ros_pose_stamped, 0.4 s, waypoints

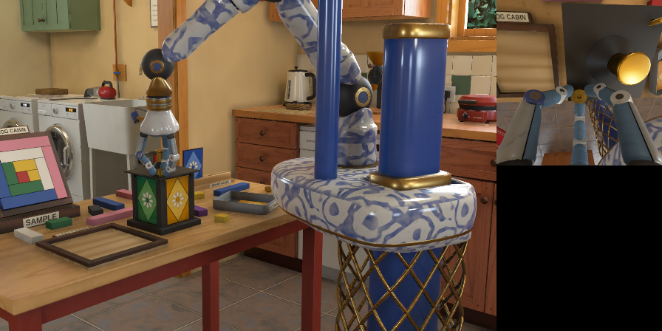R 215 441 161, 10 -3 -99, -15 -99 2, 20, tips 0 -18 146, 15 9 146, -15 10 145. Base. Camera -1143 914 441, 87 -46 -19, -46 -89 0
pose: {position: {x: 0.2153, y: 0.4408, z: 0.1608}, orientation: {x: 0.996, y: -0.074, z: 0.051, w: 0.014}}
gripper: {position: 0.0198}
thumb: {thumb_x: 0.0000, thumb_y: -0.0184, thumb_z: 0.1457}
index: {index_x: 0.0154, index_y: 0.0088, index_z: 0.1463}
middle: {middle_x: -0.0146, middle_y: 0.0098, middle_z: 0.1454}
base: {forward: 0.0000, left: 0.0000, turn_left: 0.000}

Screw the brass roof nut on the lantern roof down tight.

pose: {position: {x: 0.2155, y: 0.4414, z: 0.1616}, orientation: {x: 0.998, y: -0.016, z: 0.052, w: 0.019}}
gripper: {position: 0.0220}
thumb: {thumb_x: 0.0000, thumb_y: -0.0201, thumb_z: 0.1457}
index: {index_x: 0.0159, index_y: 0.0088, index_z: 0.1468}
middle: {middle_x: -0.0160, middle_y: 0.0102, middle_z: 0.1456}
base: {forward: 0.0001, left: 0.0000, turn_left: 0.000}
